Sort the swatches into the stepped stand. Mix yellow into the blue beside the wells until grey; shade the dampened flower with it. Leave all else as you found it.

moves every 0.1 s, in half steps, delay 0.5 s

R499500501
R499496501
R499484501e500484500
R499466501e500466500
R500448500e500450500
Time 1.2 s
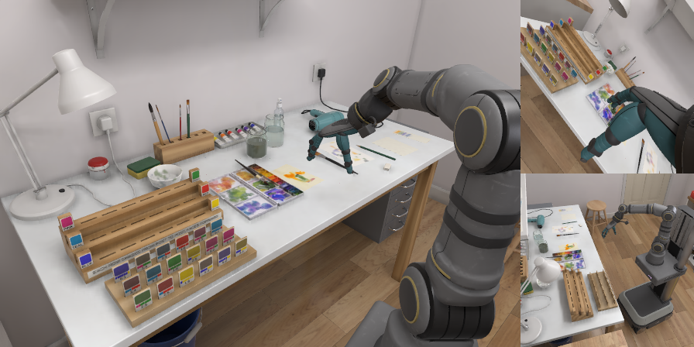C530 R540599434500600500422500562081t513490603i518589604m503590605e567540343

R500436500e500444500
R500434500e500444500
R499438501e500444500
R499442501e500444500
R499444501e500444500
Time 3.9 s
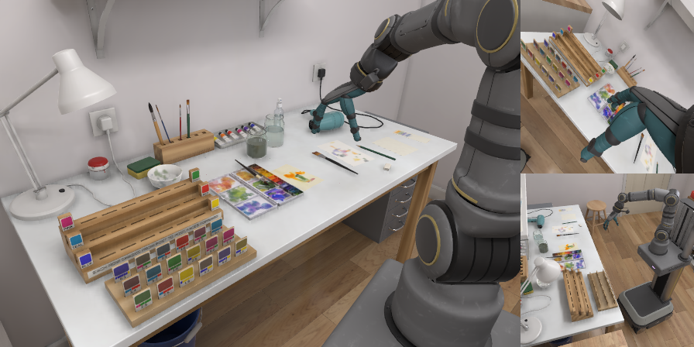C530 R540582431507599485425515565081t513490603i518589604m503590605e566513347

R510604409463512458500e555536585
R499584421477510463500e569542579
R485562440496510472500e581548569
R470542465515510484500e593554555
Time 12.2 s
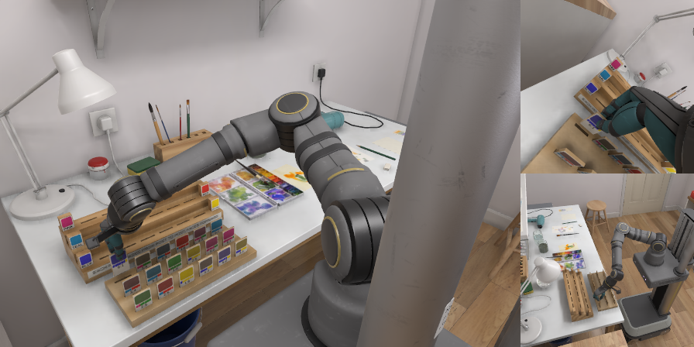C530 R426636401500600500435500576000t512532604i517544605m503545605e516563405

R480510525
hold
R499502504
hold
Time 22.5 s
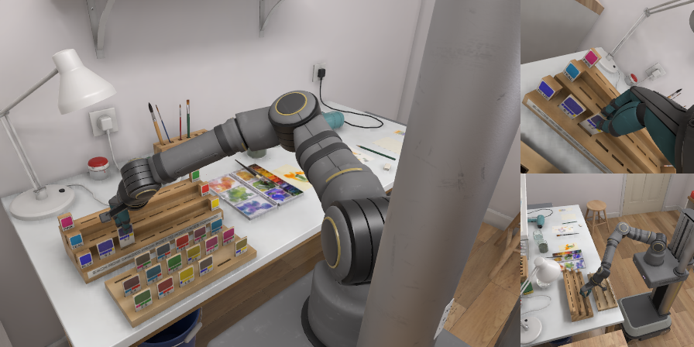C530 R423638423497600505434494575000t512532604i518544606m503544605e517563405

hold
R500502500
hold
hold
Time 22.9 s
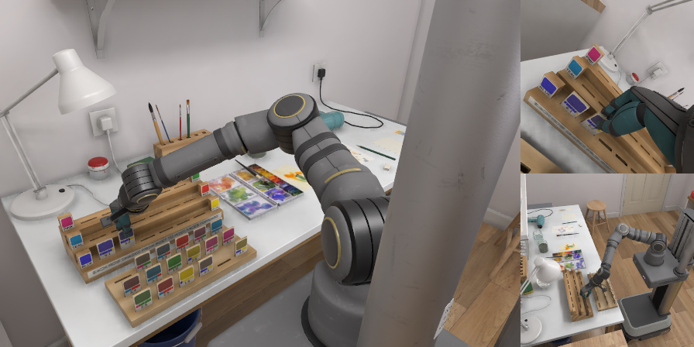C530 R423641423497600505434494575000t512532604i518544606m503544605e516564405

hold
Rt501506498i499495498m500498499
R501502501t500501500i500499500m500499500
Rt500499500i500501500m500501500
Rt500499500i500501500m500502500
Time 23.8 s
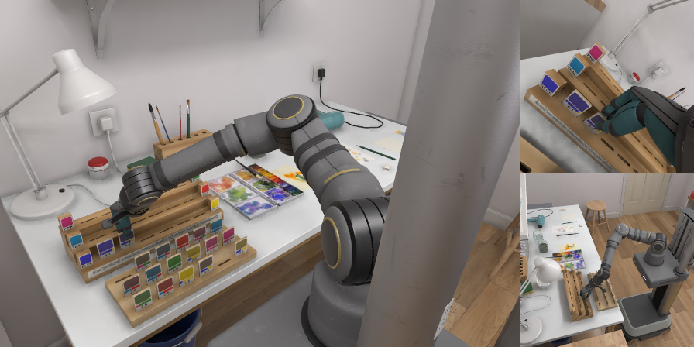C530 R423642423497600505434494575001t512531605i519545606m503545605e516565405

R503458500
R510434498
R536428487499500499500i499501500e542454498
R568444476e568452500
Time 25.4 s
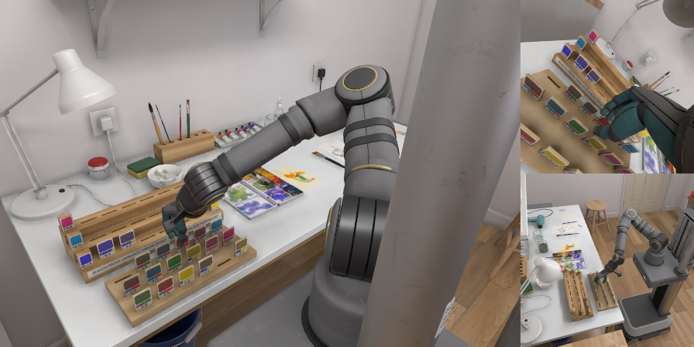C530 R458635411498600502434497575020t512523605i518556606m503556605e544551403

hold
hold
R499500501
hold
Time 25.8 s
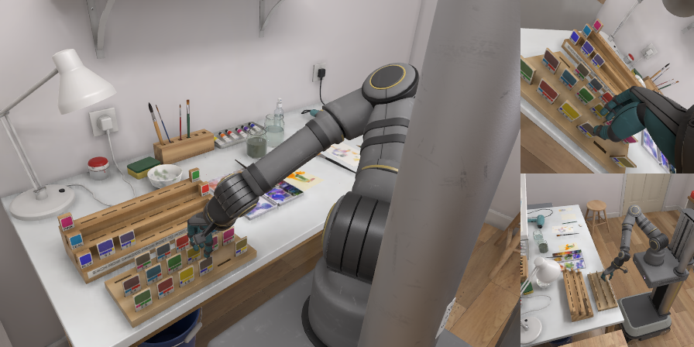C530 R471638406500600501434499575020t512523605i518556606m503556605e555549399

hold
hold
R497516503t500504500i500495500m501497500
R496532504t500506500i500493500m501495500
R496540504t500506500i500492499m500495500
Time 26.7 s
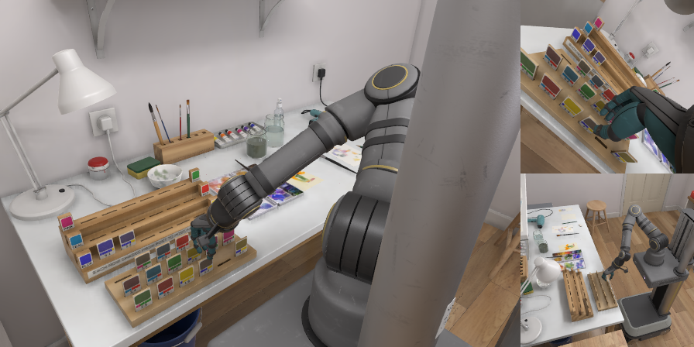C530 R472640405500600500434500575017t512525605i518553606m503555605e556549399

Rt500500499i500499499m500494500
Rt501507498i500495498m500500499
R500498500t501512496i499492497m500500498
R500484500t502515495i499490497m500499498
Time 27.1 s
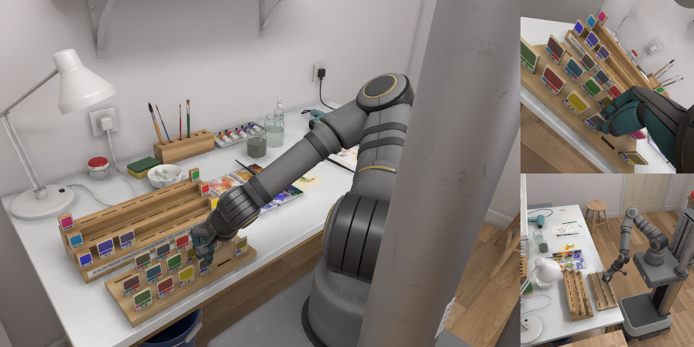C530 R471645406500600500434500576003t512531605i518545606m504548606e554554402

R500466500
R499440501m500497499
R495422506t501512496
R475416518
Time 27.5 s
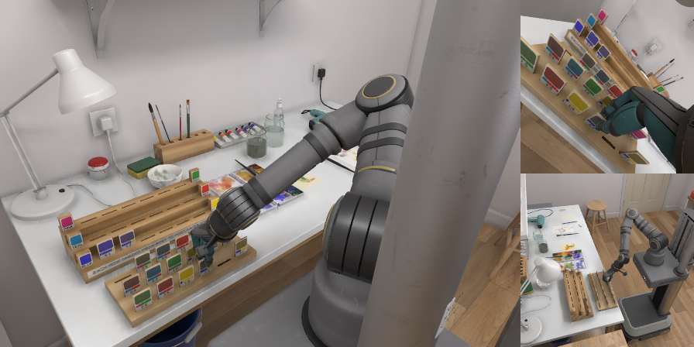C530 R471645406500600500435500576001t512531605i518544606m503545606e554554402

R451424533e481466485
R423452552
R404478564
R394500571
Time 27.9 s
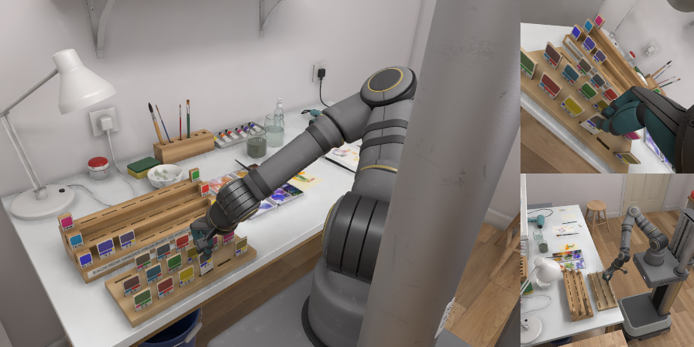C530 R471639406500600500435500576000t512533605i518543606m503546605e555551400

R391508574
R391510574e411548532
R393512573e412554528
R401518567
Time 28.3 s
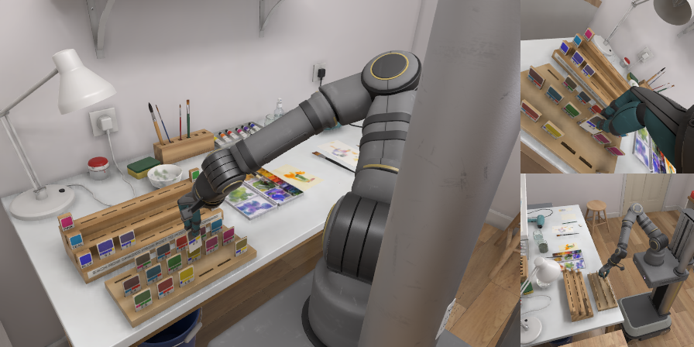C530 R463628411500600500435500576000t512532605i518543606m503546605e553544397

R416524559t503513496m501496498
R442530542
R467530524
R488524510
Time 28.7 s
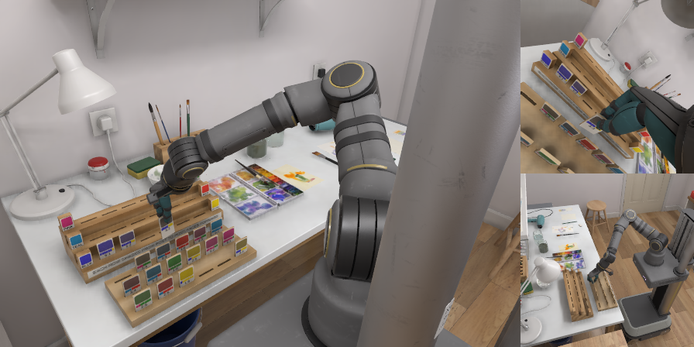C530 R445629423501600499435501576000t512532605i518543606m503546605e538549403

hold
hold
hold
hold
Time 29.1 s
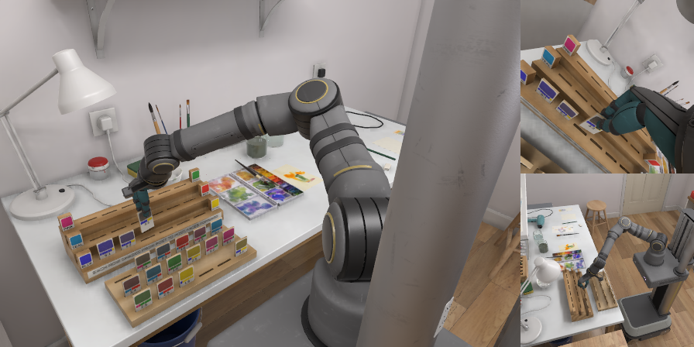C530 R432633432501600499435501576000t512532605i518543606m504546605e525557406

hold
hold
R501502501501504501500
R504504498500510503500
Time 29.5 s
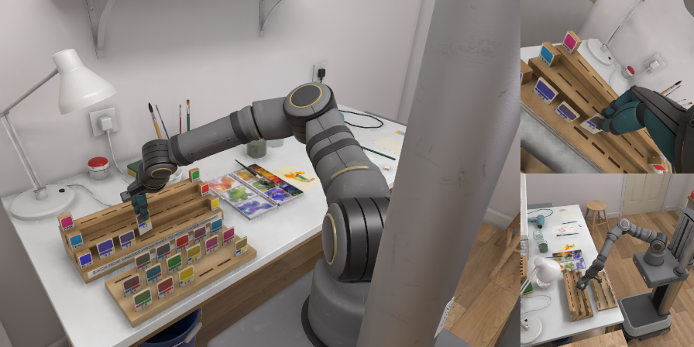C530 R431635433500600500435500576000t512532605i518543606m504546605e523560406

R507508495502516504500
R508510494503520506500
R508510494503522506500
R507512495502518504500t504513495
R506512497
R503514500
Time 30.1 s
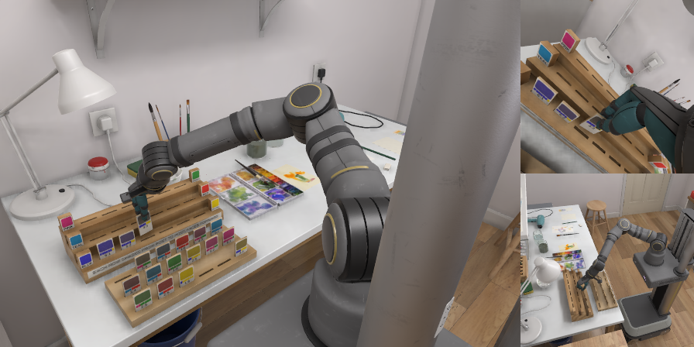C530 R431636433499600500437499578000t512532605i518543606m504546605e523560406

R501514499
R500514500
R500514500e500512503
R500514500e499516504
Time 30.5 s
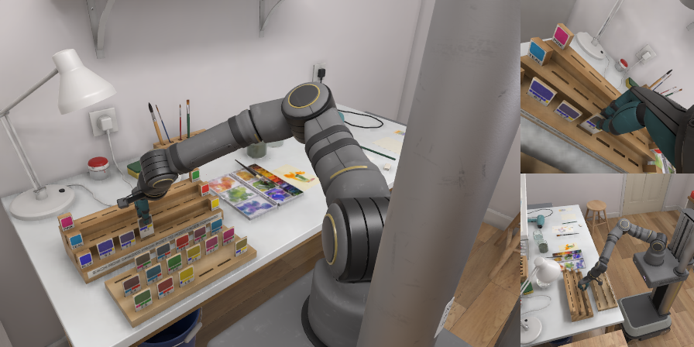C530 R433637432497600502446497584000t512532605i518543606m504546605e522559406

R500512500
hold
hold
hold
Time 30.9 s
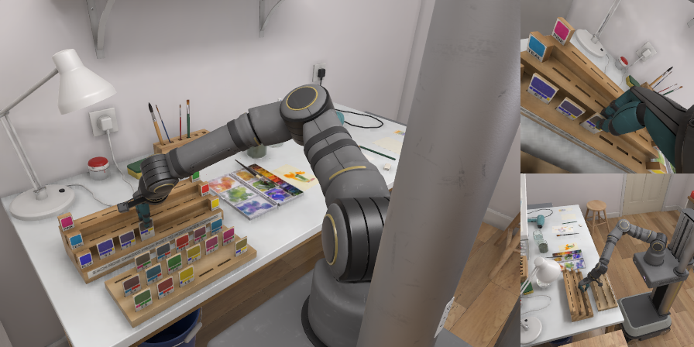C530 R433640432497600502447497585000t513532605i518543606m504546605e522560406

Rt503512496i499492497
R500502500t501505498i499497499m500498499
Rt500499500i500501500m500501500
Rt500499500
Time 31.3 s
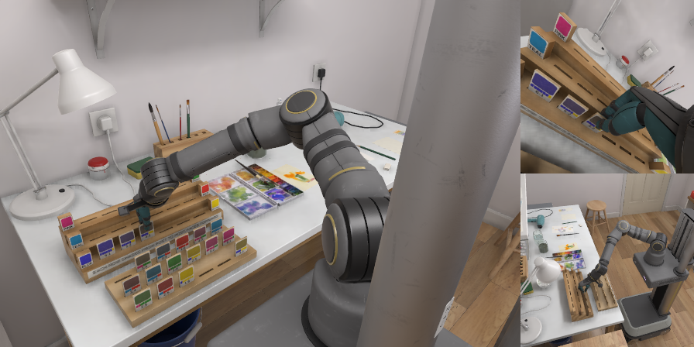C530 R433642432497600502447497585000t513532605i518543606m504546605e522562406

Rt500499500i500502500m500502500
R501498501t500498500i500502500m500503500
R501494501t500496500i500504500m500504500
R501484501t501492500i500512500m500509500
R503454500t501494500i500510500m500507500
R508426500m500504500
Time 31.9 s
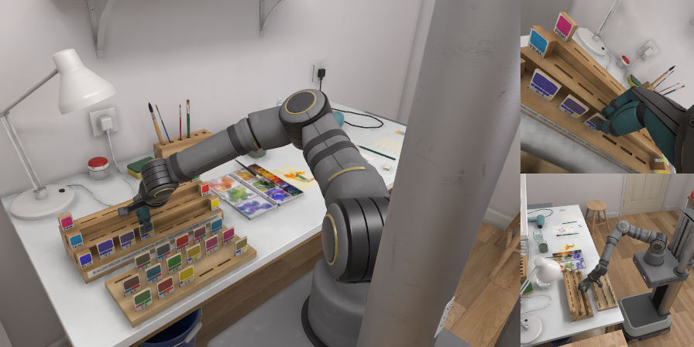C530 R433642432497600502447497585003t512530605i518545606m504547605e522563406

R541420494500498500500
R577438487500494500500m499500500e582444488
R611472482500492497500e604452487
R629502477498490496500e614464482
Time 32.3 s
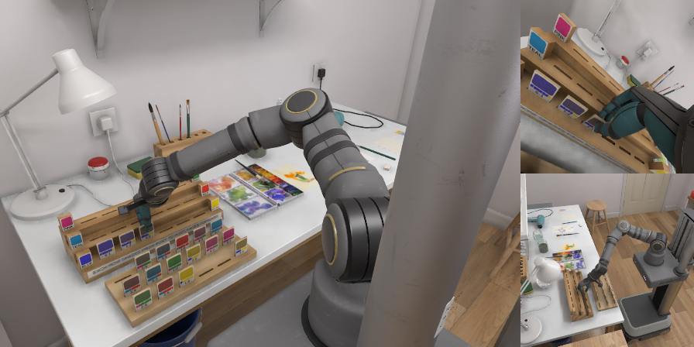C530 R433641432497600502447497585015t513525605i518552606m504554605e522562406

R638520477498490496500
R639530475497490497500
R642532475497490497500
R640532474497490497500
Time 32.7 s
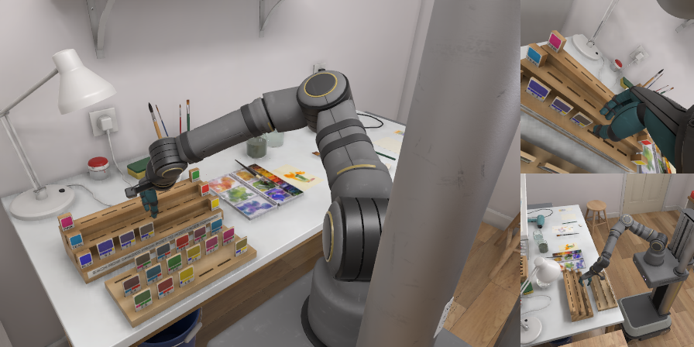C530 R440629430496600502446496584021t513523605i518556606m504556605e528554405

R636530476497490497500
R624528478497490497500
R597522483498492496500
R569516487
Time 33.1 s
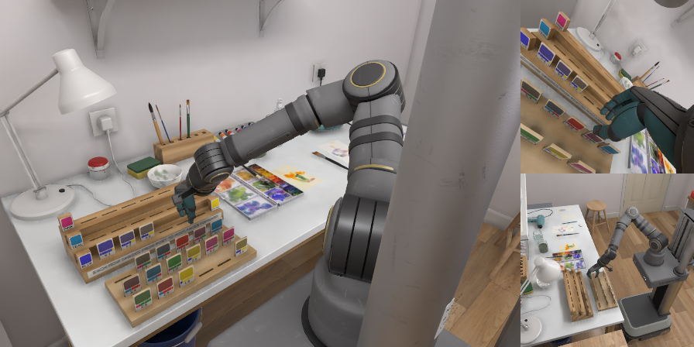C530 R462632427498600502441497581021t513523605i518556606m503556605e547548401

R539510493499496499500
hold
hold
hold
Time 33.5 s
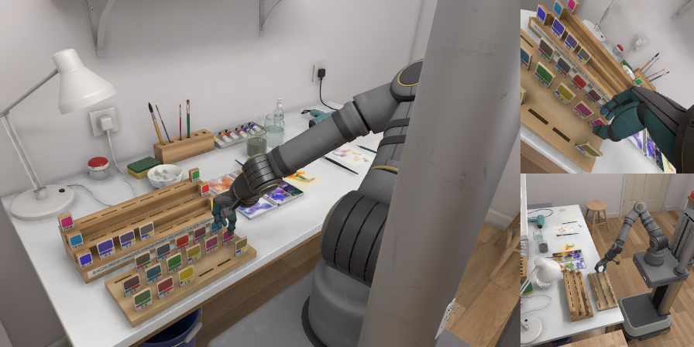C530 R484637423499600501436498577021t513523605i518556606m503556605e564545393

hold
hold
hold
hold
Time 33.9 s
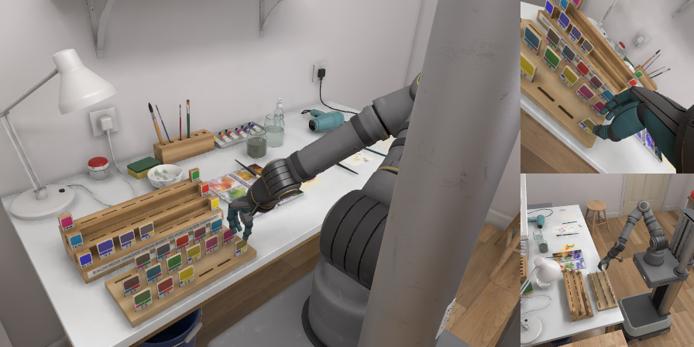C530 R491638422499600500435499576021t513523605i518556606m503556605e570544388

R499516501t500504500i500495500m500497500
R497532503500500497500t500506500i500493500m500495500
R497540503t500506500i500492499m500495500
R499536501t500506500i500492499m500495500
R499524499t500506500i500493500m500495500
Rt500506500i499495500m500495500
Rt500506499i499495499m500494499
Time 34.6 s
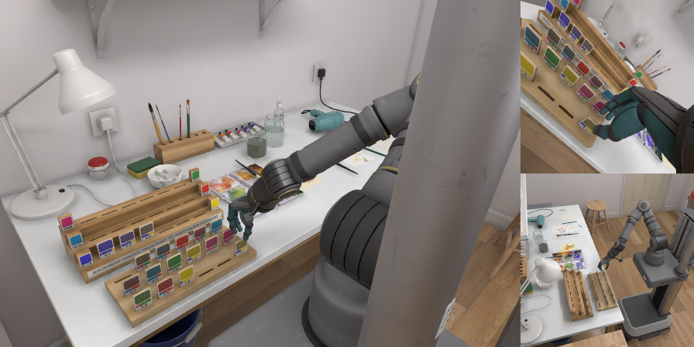C530 R491639422499600500435499576019t513524605i518555606m503556605e571545388

Rt500501499i500498499m500494500
Rt500506498i500494498m500499499
R500498503t501511496i499492497
R500484503t501516495i499491497m501499498
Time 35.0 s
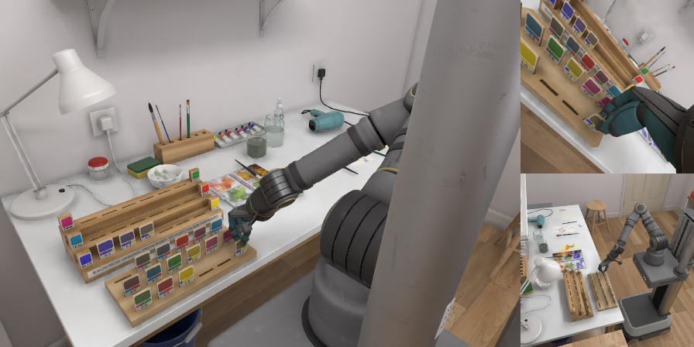C530 R490645422501600500435500576004t513531605i518546606m503549606e571550392

R499464501t501514495
R497436503m500497498
R487416505i499489496
R458418516i498490496m500496498
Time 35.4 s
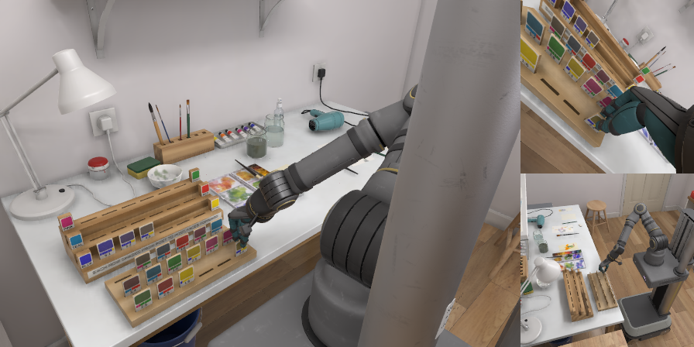C530 R490645422501600500435500576001t513531605i518544606m503545606e571551392

R423434527
R394462539
R379482546
R373496549
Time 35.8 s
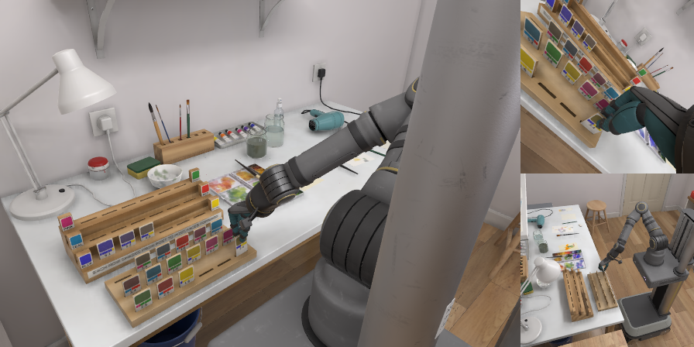C530 R490641422500600500435500576000t513533605i518545606m504547605e570546389

R372500548
R372502548e406552558
R373504549e406558549
R383514548
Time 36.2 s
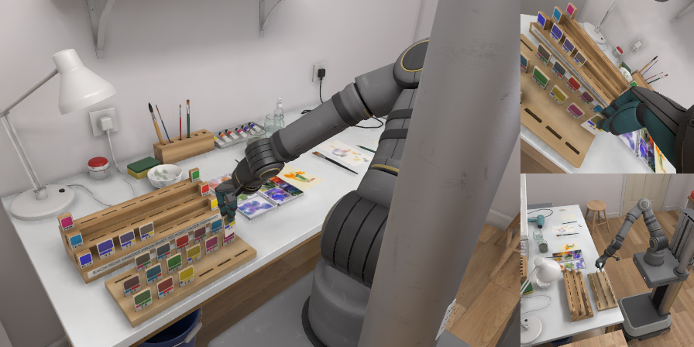C530 R481629426501600500435500576000t512533605i517544606m503547605e560537388

R398526540501500501500
R429534527
R461538516t503512496
R486528509
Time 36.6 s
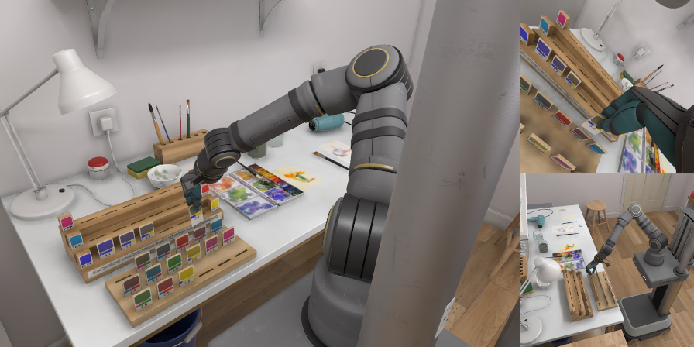C530 R460628434501600500435501576000t512533605i517544606m503546605e545543398

R497516503
hold
hold
hold
